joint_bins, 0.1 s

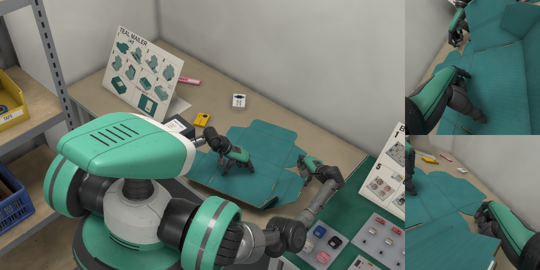R joints 50 26 -12 43 77 -61 -52, 659 -290 6, 9 36 -93, 84 47 26, 28, tips 15 17 107, 16 76 108, 6 43 74, -10 40 66, -21 39 60. L joints 52 7 -51 72 46 -62 -13, 557 -80 13, 2 0 -100, -55 83 -1, 70, tips 15 12 123, 15 -102 125, 6 -43 75, -10 -40 67, -22 -39 59. Torso joints 252. Base. Camera -482 -426 1269, 64 31 -70, 44 -90 0

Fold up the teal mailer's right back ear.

128 128 130 127 131 126 126 71 129 128 128 128 128 128 128 128 128 128 128 128 128 128 128 128 128 128 128 128 128 128 146 128 128 128 128 128 128 128 128 128 128 128 128 128 128 128 128 128 128 128
